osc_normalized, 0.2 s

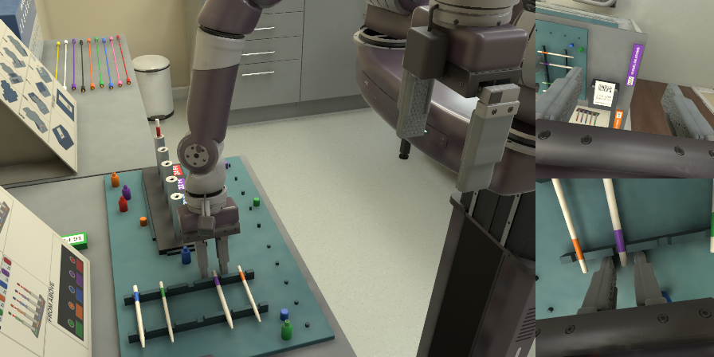R 436 -34 27, -1 17 -98, 100 -1 -1, 24. L 269 276 406, 0 1 -100, 0 100 1, 94. Base. Camera 556 636 644, -26 -80 -54, -95 30 1

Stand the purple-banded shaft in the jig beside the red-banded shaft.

[0.003, 0.002, -0.001, -0.003, -0.010, 0.000, 1.00, 0.002, 0.000, 0.000, 0.000, 0.000, 0.000, -1.00, 0.000, 0.000, 0.000]
